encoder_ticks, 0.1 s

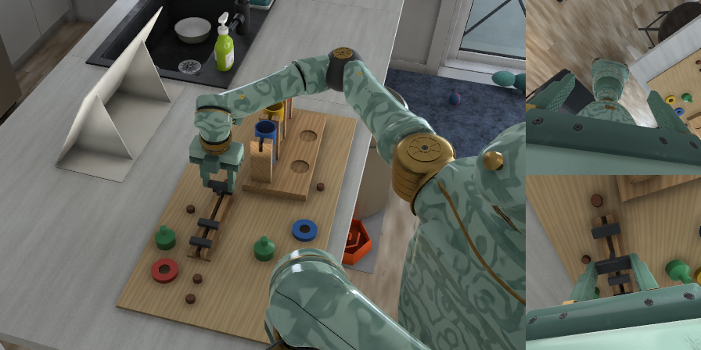R joints 86 98 -89 101 -121 99 -79, 326 -571 1017, 0 -1 -100, -78 62 0, 49. L joints 135 15 -101 81 -92 119 -156, 435 49 1297, 0 0 -100, 0 -100 0, 110. Torso joints 381. Base. Camera 599 312 1983, -28 -64 -71, -92 40 0
3032,3160,1036,3192,670,3176,1149,49,3585,2220,899,2972,997,3403,275,110,381,0,0,2048

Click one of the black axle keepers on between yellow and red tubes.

3032,3208,1124,3195,637,3301,1042,36,3585,2220,899,2972,997,3402,275,110,381,0,0,2048
